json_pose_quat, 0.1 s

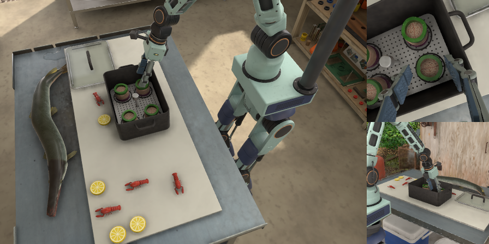R 473 -153 116, 38 -5 -92, -14 -99 -1, 65. Base. Camera 608 697 957, -21 -56 -81, -94 33 1
{"arm": {"position": [0.473, -0.153, 0.116], "rotation": [0.010, 0.978, -0.070, 0.196], "gripper": 0.065}, "base": [0.000, 0.000, 0.000]}

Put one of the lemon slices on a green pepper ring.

{"arm": {"position": [0.486, -0.146, 0.159], "rotation": [0.010, 0.980, -0.068, 0.188]}}
